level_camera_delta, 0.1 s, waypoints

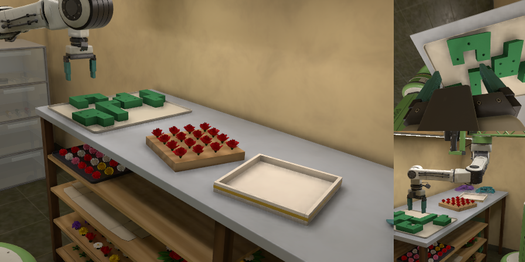R -455 349 1603, 0 100 0, 78 0 63, 94. Base. Camera 484, 1 33 94, 100 -4 0

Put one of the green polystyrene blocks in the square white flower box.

R500528500 B500500500
